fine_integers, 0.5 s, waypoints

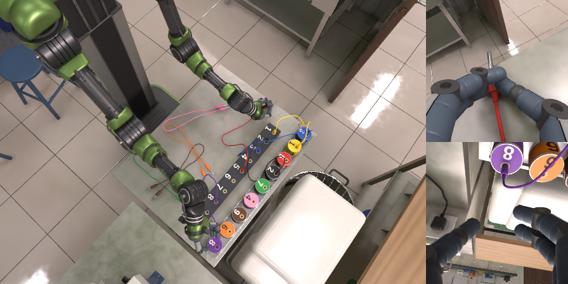R 837 -340 222, 53 -2 -85, -24 96 -17, 36, tips 0 -27 146, 12 26 147, -12 26 146. L 637 333 17, 17 80 -58, 85 -42 -33, 0, tips 0 6 143, 12 1 143, -12 -14 147. Base. Camera 855 -362 1369, -21 26 -94, 76 65 1
83696,-34040,22188,-3787,25580,-1353,3613,0,-2715,14592,1152,2580,14670,-1152,2636,14644,63699,33254,1739,-20392,-10427,-7427,0,0,636,14282,1151,87,14263,-1152,-1417,14681,0,0,0

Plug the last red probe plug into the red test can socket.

83725,-34049,22157,-3791,25581,-1368,3613,0,-2726,14597,1152,2567,14676,-1152,2624,14650,63522,32655,3207,-20119,-8939,-7616,0,0,-1060,13384,1152,999,13755,-1151,931,13657,-32,-26,-11
